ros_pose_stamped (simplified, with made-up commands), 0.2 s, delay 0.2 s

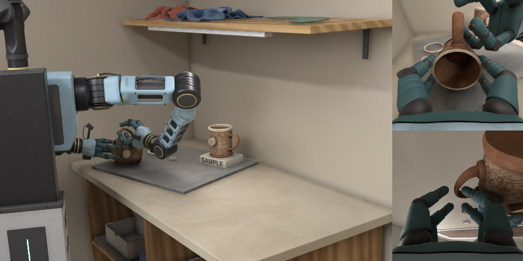R 388 -320 976, 78 60 17, -10 38 -92, 21, tips 18 -23 132, 19 14 129, -19 15 131, -19 -15 131. L 398 -281 899, 15 -96 -22, -99 -15 1, 71, tips 19 43 131, 19 -45 131, -19 -47 131, -19 45 131. Base. Camera -1690 -240 1463, 96 -16 -24, -18 -98 -4
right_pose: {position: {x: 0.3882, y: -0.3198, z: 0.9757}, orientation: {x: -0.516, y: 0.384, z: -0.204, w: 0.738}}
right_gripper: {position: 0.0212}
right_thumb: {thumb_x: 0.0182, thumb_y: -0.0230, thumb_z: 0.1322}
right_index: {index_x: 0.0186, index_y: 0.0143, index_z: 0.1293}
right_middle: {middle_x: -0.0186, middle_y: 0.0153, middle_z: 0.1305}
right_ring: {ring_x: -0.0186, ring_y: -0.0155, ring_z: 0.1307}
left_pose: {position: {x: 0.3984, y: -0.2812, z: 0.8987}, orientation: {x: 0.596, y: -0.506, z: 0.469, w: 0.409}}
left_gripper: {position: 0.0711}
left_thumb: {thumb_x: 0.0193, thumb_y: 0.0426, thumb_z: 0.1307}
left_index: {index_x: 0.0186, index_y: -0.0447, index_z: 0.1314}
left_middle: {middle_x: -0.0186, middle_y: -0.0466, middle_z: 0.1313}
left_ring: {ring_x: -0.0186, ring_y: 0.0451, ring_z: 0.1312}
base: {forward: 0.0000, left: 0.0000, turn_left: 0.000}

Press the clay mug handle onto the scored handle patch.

right_pose: {position: {x: 0.3882, y: -0.3198, z: 0.9772}, orientation: {x: -0.516, y: 0.384, z: -0.204, w: 0.738}}
right_gripper: {position: 0.0200}
right_thumb: {thumb_x: 0.0187, thumb_y: -0.0185, thumb_z: 0.1318}
right_index: {index_x: 0.0186, index_y: 0.0189, index_z: 0.1311}
right_middle: {middle_x: -0.0186, middle_y: 0.0175, middle_z: 0.1313}
right_ring: {ring_x: -0.0186, ring_y: -0.0173, ring_z: 0.1311}
left_pose: {position: {x: 0.3983, y: -0.2812, z: 0.8987}, orientation: {x: 0.595, y: -0.508, z: 0.470, w: 0.409}}
left_gripper: {position: 0.0562}
left_thumb: {thumb_x: 0.0186, thumb_y: 0.0050, thumb_z: 0.1214}
left_index: {index_x: 0.0196, index_y: 0.0135, index_z: 0.1094}
left_middle: {middle_x: -0.0176, middle_y: 0.0137, middle_z: 0.1092}
left_ring: {ring_x: -0.0176, ring_y: -0.0136, ring_z: 0.1093}
base: {forward: 0.0000, left: 0.0001, turn_left: 0.000}
